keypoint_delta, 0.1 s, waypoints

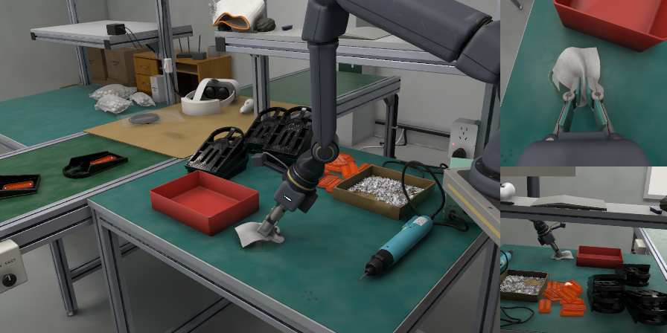R 11 499 869, -50 84 19, 37 1 93, 9. Camera 1275, -2 38 92, 100 5 0

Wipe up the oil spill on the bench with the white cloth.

R481501504502500509499499501
